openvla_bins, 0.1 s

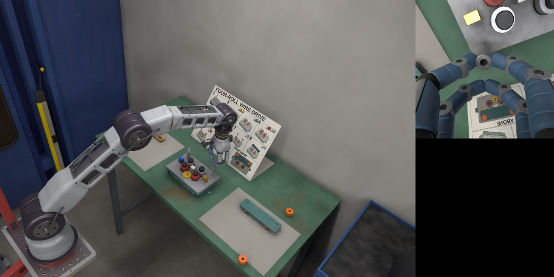R 44 101 1462, -9 76 64, -44 -61 66, 13, tips 18 -15 147, 18 14 147, -18 5 143, -18 -6 143. Base. Camera 1156, 9 -75 -65

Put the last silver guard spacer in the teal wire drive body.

128 129 129 128 128 128 0 128 128 128 128 128 128 128 128 128 128 128 128 128 128 128
